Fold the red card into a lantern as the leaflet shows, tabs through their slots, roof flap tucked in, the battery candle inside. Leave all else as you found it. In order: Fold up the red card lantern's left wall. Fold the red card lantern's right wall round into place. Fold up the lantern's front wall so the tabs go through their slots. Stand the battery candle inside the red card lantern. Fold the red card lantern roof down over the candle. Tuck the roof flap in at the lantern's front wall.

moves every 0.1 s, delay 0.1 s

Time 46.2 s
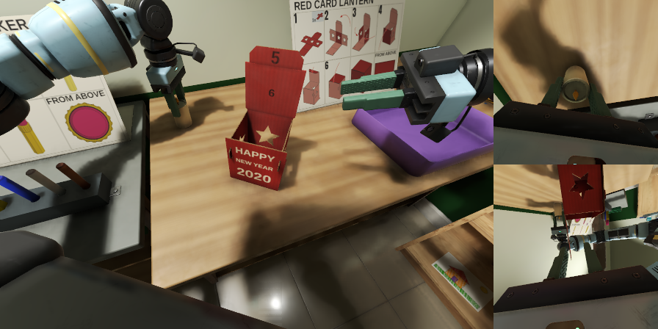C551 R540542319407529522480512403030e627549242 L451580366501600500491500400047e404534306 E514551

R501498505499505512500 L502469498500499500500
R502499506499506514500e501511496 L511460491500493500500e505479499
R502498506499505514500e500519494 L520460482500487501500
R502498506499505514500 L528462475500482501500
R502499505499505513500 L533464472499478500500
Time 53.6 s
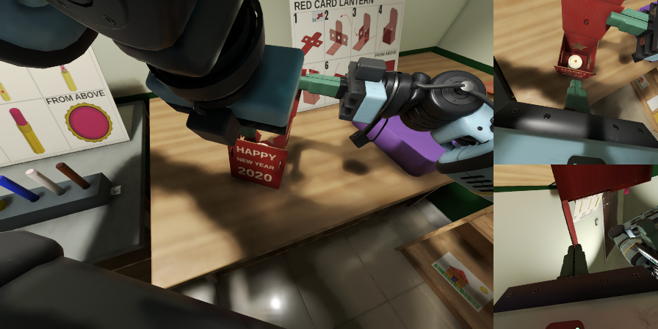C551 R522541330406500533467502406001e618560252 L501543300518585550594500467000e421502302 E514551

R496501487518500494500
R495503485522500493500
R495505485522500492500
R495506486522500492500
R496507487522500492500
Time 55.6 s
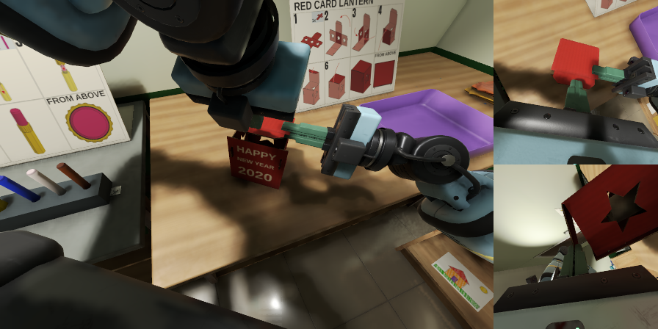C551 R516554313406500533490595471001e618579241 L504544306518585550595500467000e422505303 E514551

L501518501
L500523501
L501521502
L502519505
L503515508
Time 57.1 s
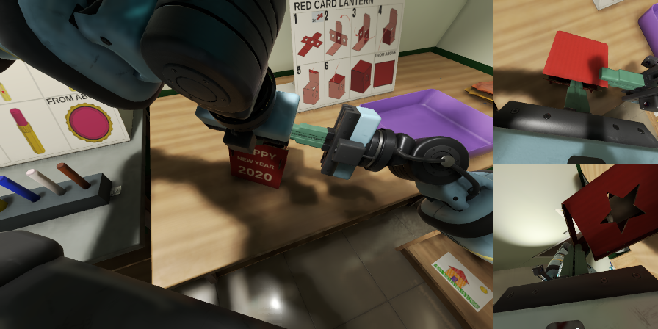C551 R516555313406500533491596474001e618579241 L505557311518585550594500467000e423512307 E514551

R499507498507500497500 L499501497e499496498
L498500497
R500502499501499499500 L498498496
L498493494
R500501500 L498488493500499500500
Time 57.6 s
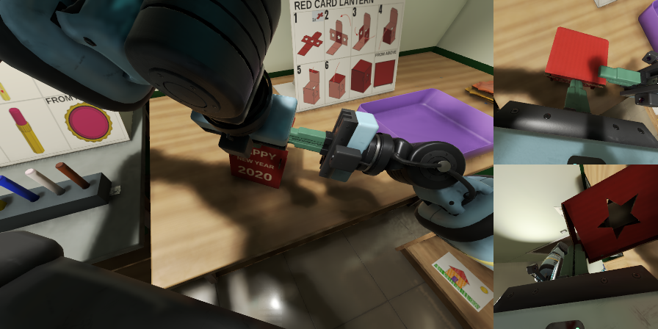C551 R516556312406500533494598483001e617581240 L504557309518585550594500466000e422511306 E514551

L500482498
L502481505
L506490515
L508501522
L506509518
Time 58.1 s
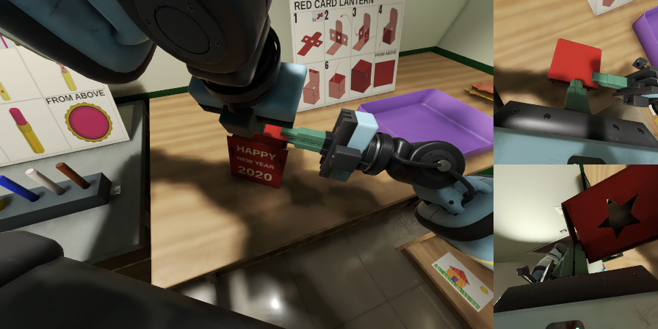C551 R516557312406500533494598483001e617581240 L506550312517585550594500467000e423508305 E514551

L503509509
L501506502
hold
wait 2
R500500500499500501511 L500501501
R500499500
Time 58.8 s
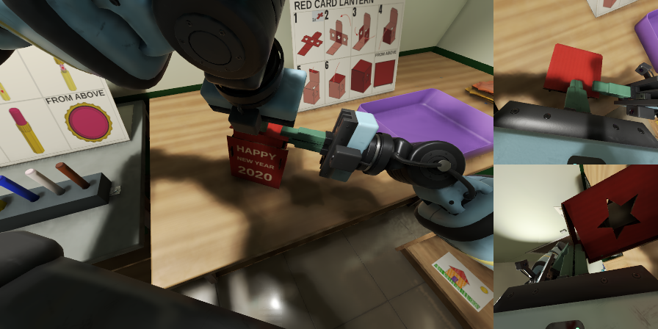C551 R516557312406500533494598483001e617581240 L507553315518585550594500467000e423511306 E514551

R500498500499500500500
R501498500
R507498497
R514498495e508497490
R519499493 L500501501
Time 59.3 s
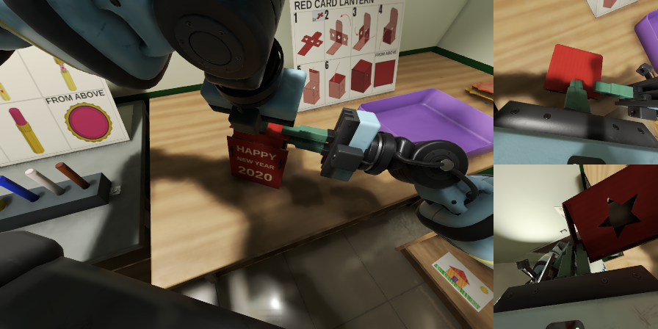C551 R517556312406500533494598482012e618581239 L507553315518585550594500467000e423511306 E514551

R521499493 L500502501
R524495492 L500505500
R526489491 L500508500
R527483490 L500510500
R527480490 L500510500
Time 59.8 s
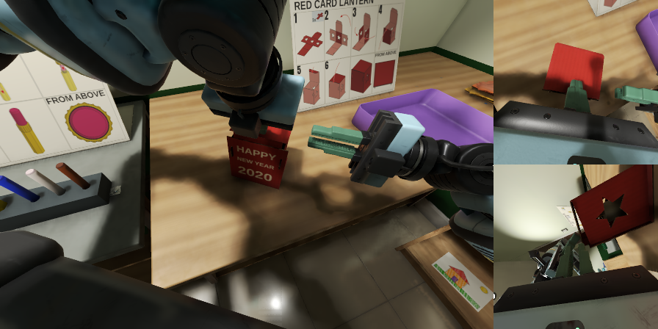C551 R529554308406500533494598482012e624579231 L507555315518585550594500467000e423512307 E514551

R527478491 L500507500
R524479492e511487488
R515486495e507491493 L500496500
Re503497497 L500491500e499492497
R500500500 L500492500
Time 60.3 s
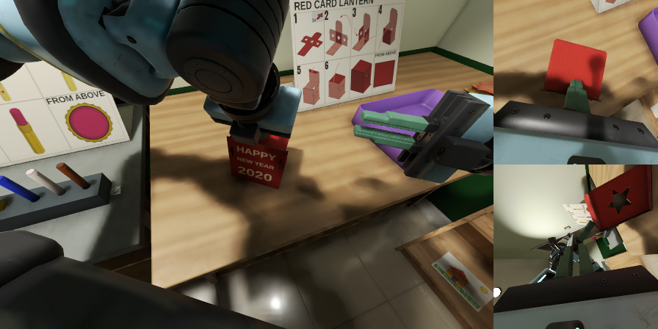C551 R542544303406501533494598482012e629574224 L507558315518585550594500467000e423513307 E514551

hold
hold
hold
R500500500500500500538 L491484500500500500540
L480469500500500500540
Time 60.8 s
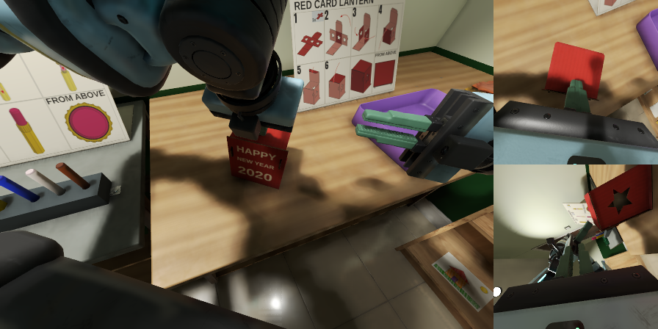C551 R542543303406500533494598482012e629573224 L507555315517585550594500467000e423511307 E514551

L467472504500500500540
L457484509500500500533
L453489513e450507485
L453490513e453507482
L453490512e454510480
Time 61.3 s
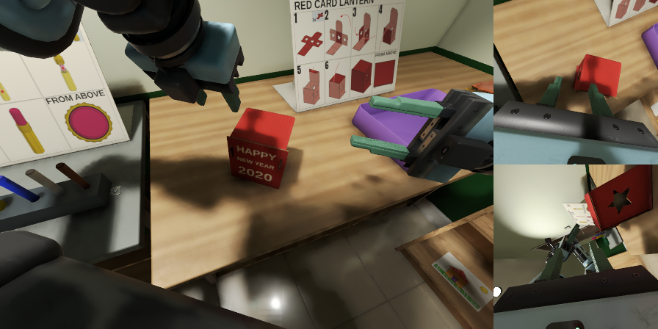C551 R542543303406501533494598482050e630573224 L486543319518585550594500467050e404511301 E514551

L456491512e461511480
L473494508
L491497503
hold
hold
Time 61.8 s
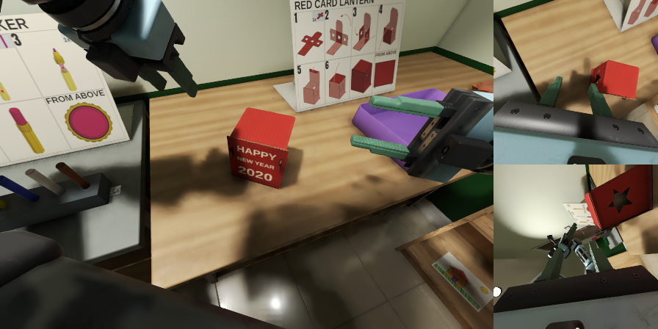C551 R542543303406501533494598482050e630573224 L471540323518585550594500467050e388515293 E514551

hold
hold
hold
hold
hold
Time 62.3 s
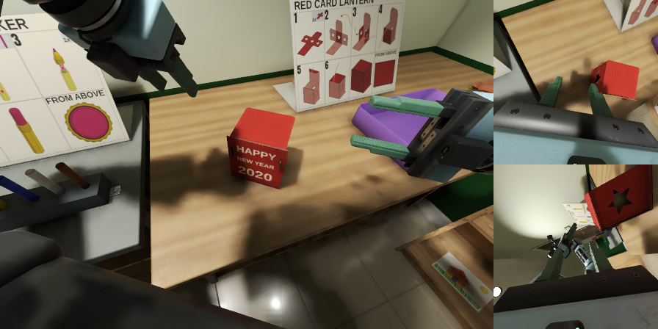C551 R542543303406501533494598482050e630573224 L472540323518585550594500467050e388514293 E514551

hold
hold
hold
hold
hold
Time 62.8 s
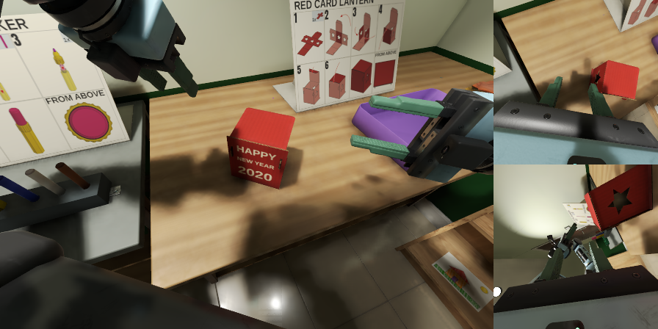C551 R542543303406501533494598482050e630573224 L472540323518585550594500467050e388514293 E514551

done
